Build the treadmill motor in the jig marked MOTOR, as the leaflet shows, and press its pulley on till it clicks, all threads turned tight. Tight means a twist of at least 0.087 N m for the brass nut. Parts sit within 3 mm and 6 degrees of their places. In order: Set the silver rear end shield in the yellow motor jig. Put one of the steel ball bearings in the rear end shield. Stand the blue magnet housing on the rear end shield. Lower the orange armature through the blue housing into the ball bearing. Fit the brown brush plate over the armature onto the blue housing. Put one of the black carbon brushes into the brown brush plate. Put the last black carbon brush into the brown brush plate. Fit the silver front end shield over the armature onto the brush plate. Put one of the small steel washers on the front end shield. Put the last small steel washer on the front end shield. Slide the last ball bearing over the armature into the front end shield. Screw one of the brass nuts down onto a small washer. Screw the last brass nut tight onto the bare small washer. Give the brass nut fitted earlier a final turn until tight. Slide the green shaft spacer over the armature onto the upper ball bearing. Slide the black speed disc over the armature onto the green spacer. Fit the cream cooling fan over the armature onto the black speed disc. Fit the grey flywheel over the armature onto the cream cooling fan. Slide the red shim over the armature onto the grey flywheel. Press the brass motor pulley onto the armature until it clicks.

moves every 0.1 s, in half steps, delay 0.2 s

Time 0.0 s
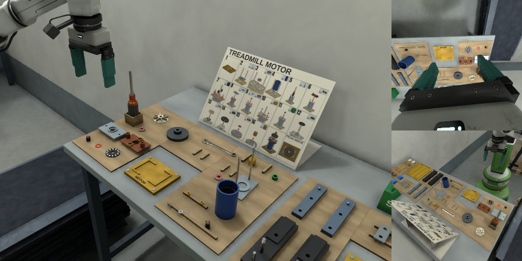C533 R441593446500600500417500555094e368570462

hold
B502500498
B508502494
B517503488
B524504482
B529505478
B532506476
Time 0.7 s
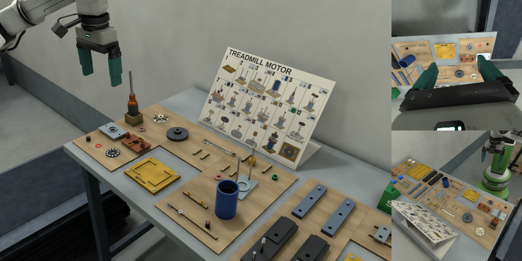C533 R446593449500600500418500558094e372570465

B534506475
B533505475
B530505477
B526504481
B519503486
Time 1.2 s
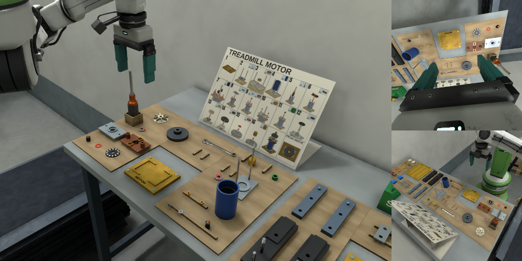C533 R467593456500600500424500565094e394570479

B511502491
hold
hold
hold
hold
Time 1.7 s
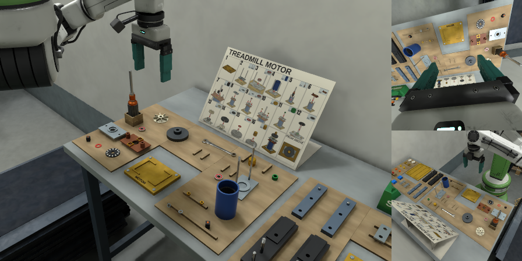C533 R475593458500600500426500568094e406570485

R515514494e507492502
R534530488e523494506
R557550481500506500500e542492508
R576564474500516500500e564496510
R590566467500534500500e584492509
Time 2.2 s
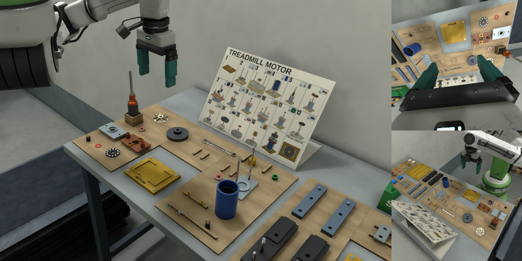C533 R480598456500600500427500568094e408569485

R598562465500552500500e592472508
R599554467499566498500e598476500
R595546468499574498500e596500495
R595542468499576498500e597512488
R594542466499578498500
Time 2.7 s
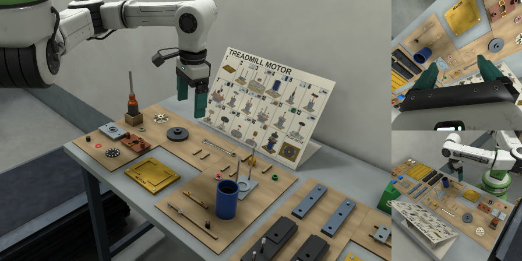C533 R504614448499600500461500592094e430565487

R594540466499578498500
R592540467501578498500
R591540469502576499500
R585538471500570500500e582506466
R566530476499556498500
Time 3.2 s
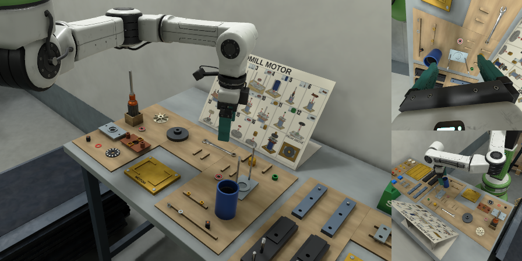C533 R529625440500600500530500595094e455569482

R545518485499538498500
R522508491499520498500
hold
R500500500
hold
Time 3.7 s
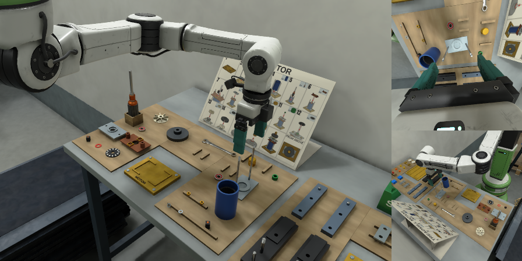C533 R542631435500600500563500578094e469571475

hold
R500498500e502482501
Re505458503
Re507440502
Re510436497
Re511438495
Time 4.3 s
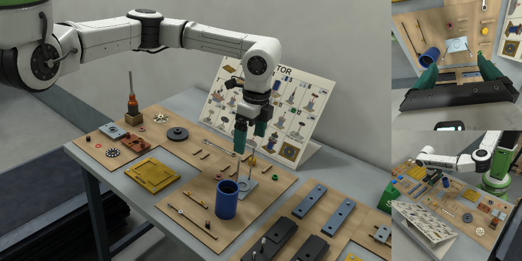C533 R542631435500600500562500578094e470567475

hold
Re515420487
hold
hold
R499518502
R497536503
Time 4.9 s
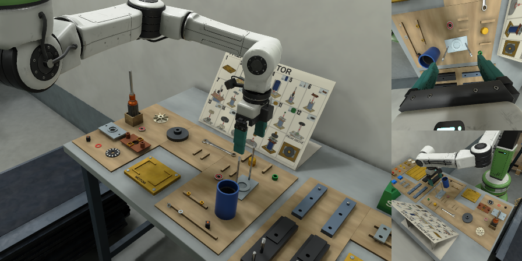C533 R542631435500600500562500578094e470560475

R497548503
R498550501
R500554500
R499554498e505524494
R500552500
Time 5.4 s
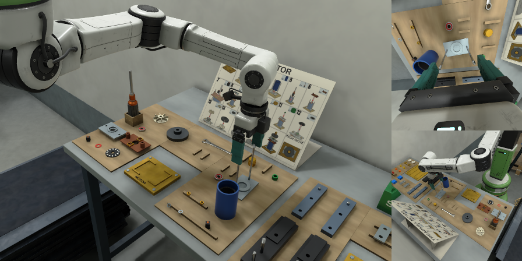C533 R541641436500600500562500578094e470566475

R500550500
R500540500
R499526498
R500512500
hold
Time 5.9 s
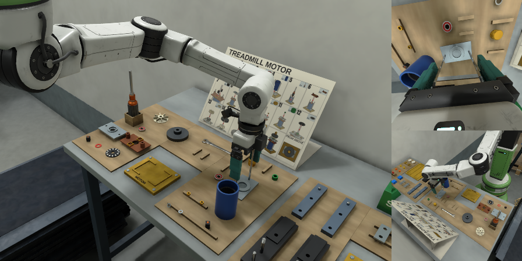C533 R541654436500600500562500578094e471573474

hold
R500498500500500500460
R500498500500500500460
R499498498500500500460
hold
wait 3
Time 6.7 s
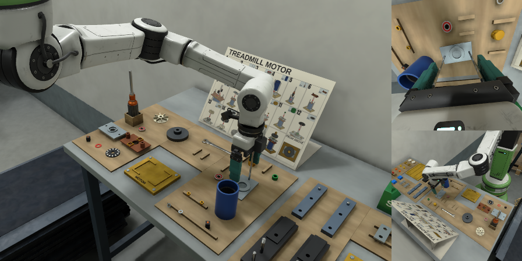C533 R541655436500600500562500578094e471574473

hold
R500500500500500500460
R500500500500500500490
R500500500500500500490
R500500500500500500490
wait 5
R500478500
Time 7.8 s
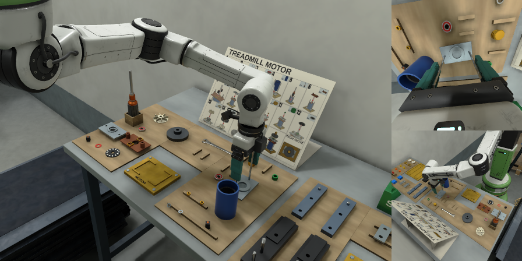C533 R541655436500600500562500578083e471574473

R496456501500498500500
R482440503500488500500e486460515
R464440506500478500500
R450458508499470498500
R444480508499466498500
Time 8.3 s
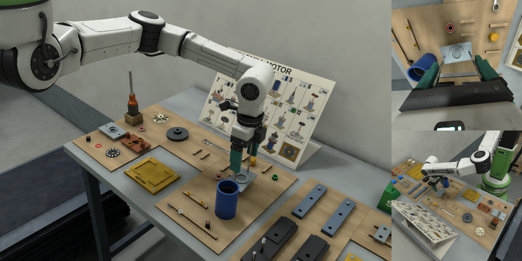C533 R539646436500600500558500582083e469570475

R440494509499462498500
R438498510499462498500
R438500510499462498500e445498518
R440500509499462498500e446496516
R440498509499464498500e444498514
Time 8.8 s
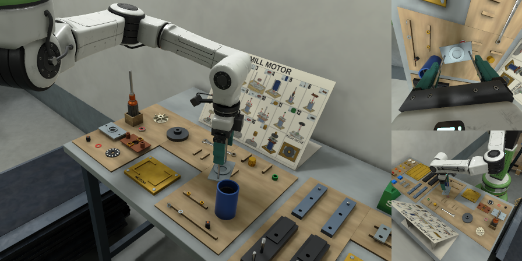C533 R524642439503600500529499596083e455567482

R441498511499464498500e441500513
R441498511498462499500e437500512
R440498509498462499500
R438498510499462498500
R438498510499462498500
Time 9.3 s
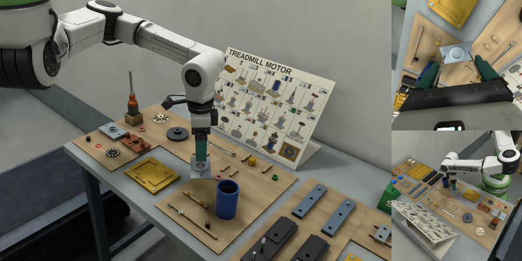C533 R508642441505600500494500600083e439567486

R440500509499464498500
R440500509499464498500
R440498509499462498500e424530491
R439498512499462498500e419536486
R440498509499462498500
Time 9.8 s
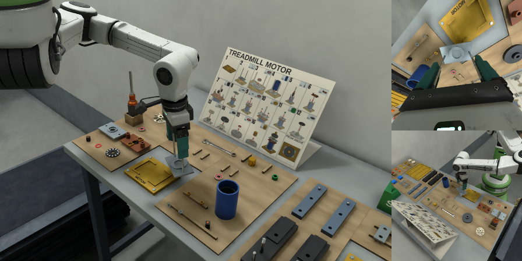C533 R492642444507600502461501592083e421568487

R440500509499464498500
R441506511499464498500
R445514510498466499500
R462526505498478501500
R484534503500490500500
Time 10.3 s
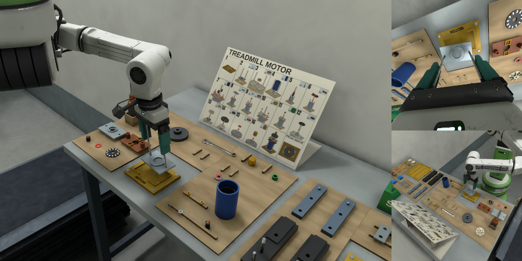C533 R476643447508600504432503573083e400574483

R496524501
hold
R500500500500500500490
R502500499500500500490
R500500500500500500490
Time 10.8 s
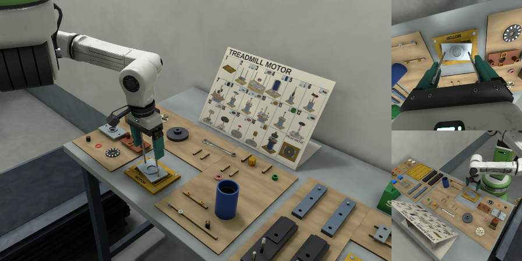C533 R472648447507600504427503568082e394578480

hold
hold
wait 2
R505500503499498498500
R509504503
R507506502
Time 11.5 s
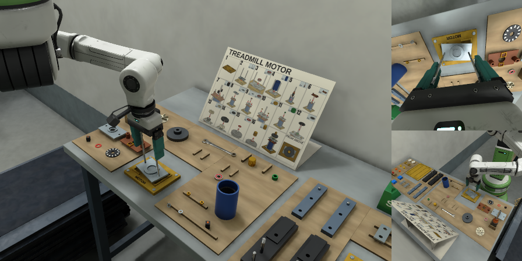C533 R472648447507600504427503568082e394578480

R504508501
R502510499
R502514499
R498514501
R497514503499500496500
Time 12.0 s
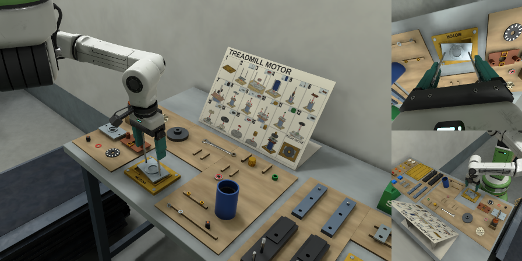C533 R473649448506600504426502567082e396579480

R499514502501498498500
R500516500504498501500
R499516498
R498516494502500501500
R499518498499500504500
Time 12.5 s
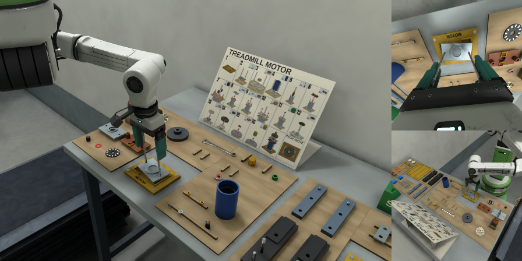C533 R474649448506600505426501567082e396579480

R502520499496500507500
R503522503496500507500
R503524503495500506500e513506502
hold
hold
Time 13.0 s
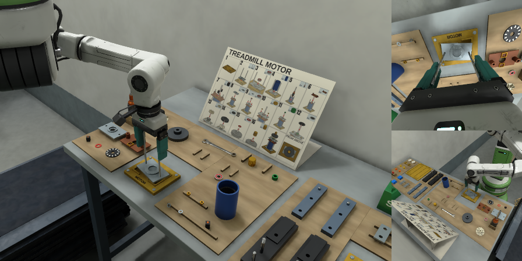C533 R474649448502600501425500567082e399579481

hold
R498522501501500502500
hold
hold
R496516499501502498500
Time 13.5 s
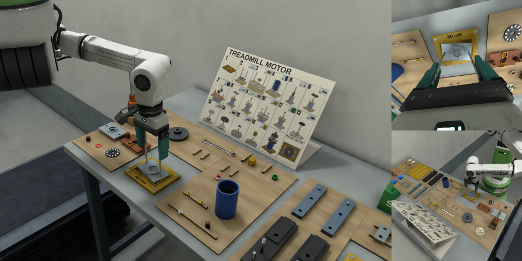C533 R475649448501600501425500566082e400578482

R495508497504500493500
R493502496505500488500
R494498495505500488500
R498498499
hold
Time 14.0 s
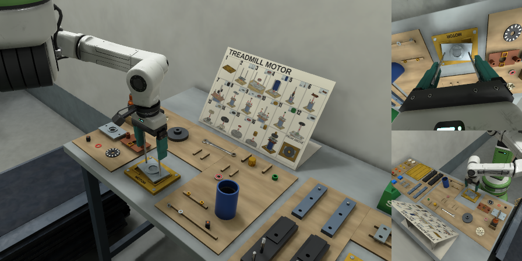C533 R474649448505600503426502567082e397578481

hold
R501504498
R501508498501498498500
R501510498
R500514500
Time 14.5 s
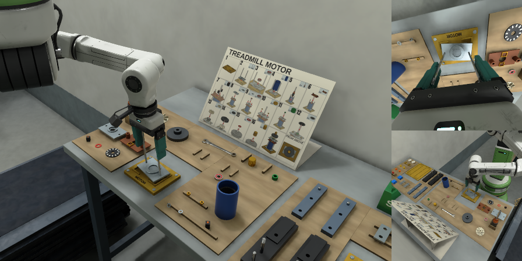C533 R473649448507600504426503567082e395579480

R498514501
R497514503
R498516501500500500500
R499516498502500501500
R499516496502500501500
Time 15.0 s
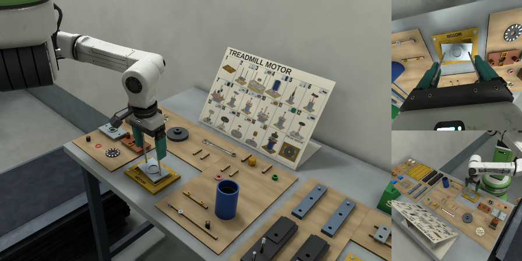C533 R474649448507600505425502566082e396579480

R496516495
R497518497499500504500
R502520499496500507500
R503522503493500510500
R503524503494500508500
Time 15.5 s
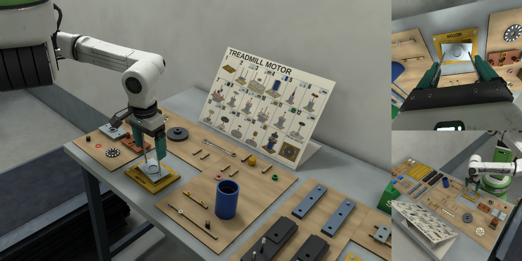C533 R474649448506600505425501566082e396579480

hold
hold
R498514499503500497500
R495508497506500492500
R493502496505500490500
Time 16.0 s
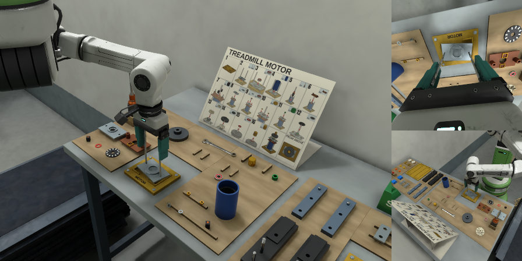C533 R475650448501600500425501566082e399579481

R495498497505500490500
R498498499502500493500
hold
hold
R500504500
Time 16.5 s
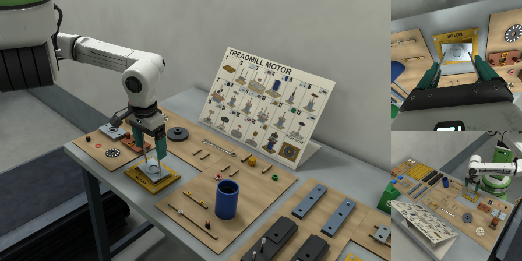C533 R474649448507600504425503566082e395579480

R502508499499498498500e498502499
R502510499e498502499
R500514500
R498514501
R497514503
R498516501502500499500
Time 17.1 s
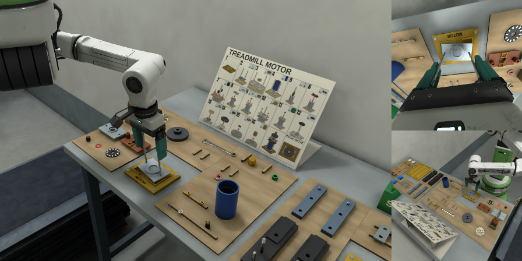C533 R474649448507600505424502565082e396579480

R500516500505498503500
R499516496
R496518495502500501500
R499518498499500504500
R502520501497500509500
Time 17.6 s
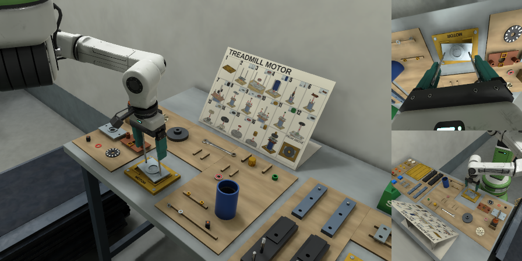C533 R474649448506600505424502565082e396579480

R503522503495500510500
R503524503496500507500
hold
hold
hold
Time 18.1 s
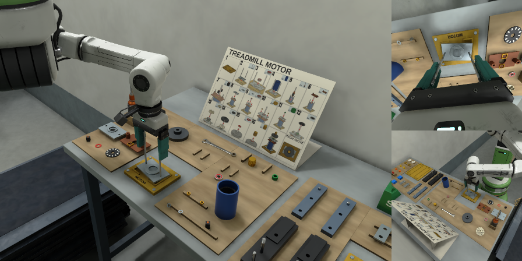C533 R475650448501600500424501565082e399579481

hold
R499520498500500500500
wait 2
R498514499503500495500
R495506497503500491500
R495500497505500488500
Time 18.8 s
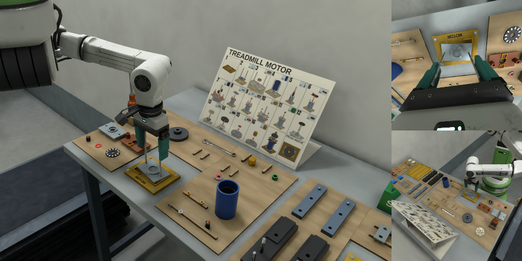C533 R475650448501600501424500565082e400579481

R497496497505500488500
R499496498502500491500
hold
hold
hold
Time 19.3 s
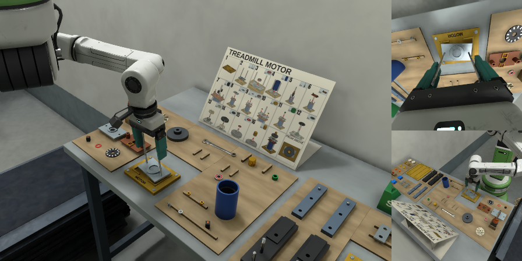C533 R474649448508600504424504565082e395580480

R498494499500494500500
R498492499500488500500
R498492499498482499500
R498496499498482499500
R498498499500488500500
R499498498500496500500
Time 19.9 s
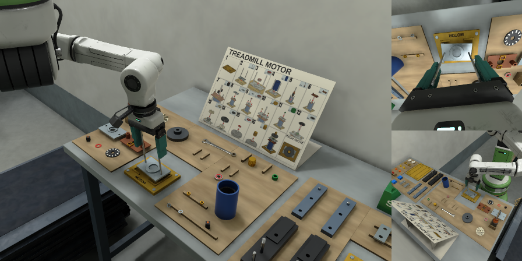C533 R473648448508600504419504559082e393580479

Re501494502
hold
hold
R498504501
R498508501
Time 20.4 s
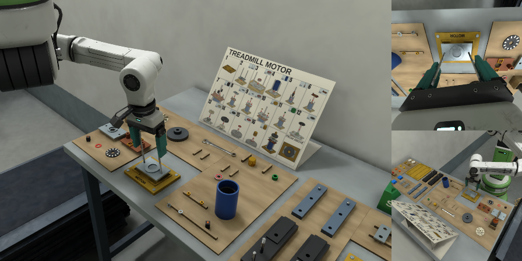C533 R473648447508600504416505554082e393580479

R498510501
R499508498
R498504501
R497500503
R499500502503498503500
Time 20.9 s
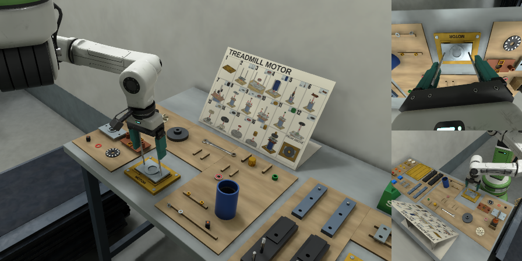C533 R473649447508600503416505555082e393582478

R503500497506498505500
R503500495506500505500
R498500494
R499500498497500503500
R504502501492500507500
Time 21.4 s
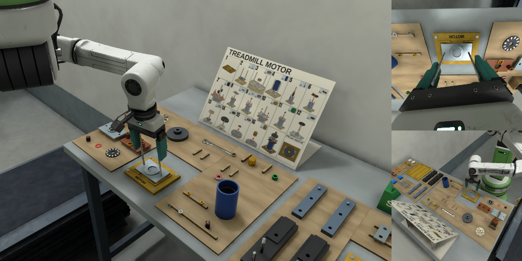C533 R473650447506600506416502554082e396582479

R506504505492500507500
R506504505493500506500
hold
R502500501498500501500
R500500500
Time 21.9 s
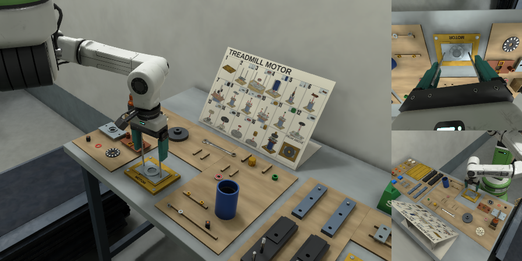C533 R474651448501600501416500554082e398582480

hold
hold
R500502500500500500512
hold
hold
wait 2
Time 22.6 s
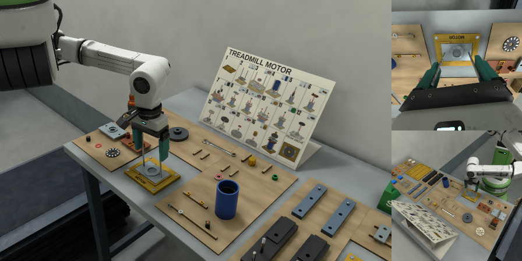C533 R474651448500600500416500554082e398582480

hold
hold
R500498500
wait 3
R499480498
R499458498
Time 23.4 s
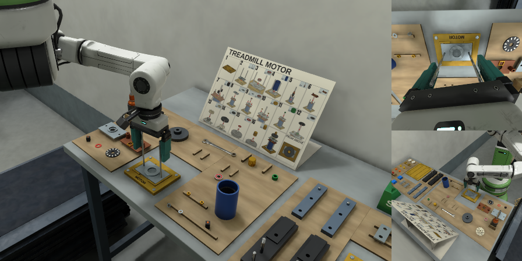C533 R474651448500600500416500554094e398582480

R498436501e503460510
R500422500e501452512
R502412499e508444512
R508420500498502501500e513466509
R541462498497508503500e550502513
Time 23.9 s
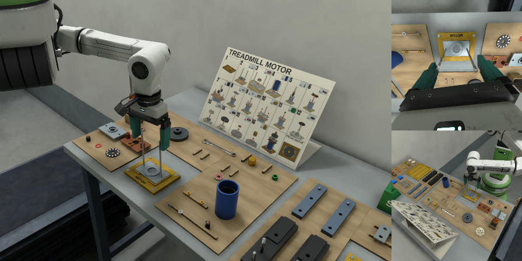C533 R474641448500600501416500554094e398575482

R574510495495514504460e586520516
R592550494495518506460e606530515
R593568496497518505460
R593574496497518503500
R593576496497518503460
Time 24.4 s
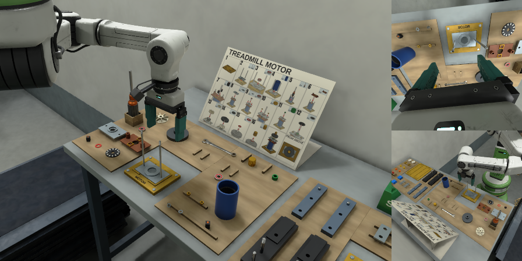C533 R487634447498600498421500561094e414574485

R593578496495518504460
R591576496495516504467
R587572497496516501500e584532475
R579566498496516501500e578526473
R560550497498512501500
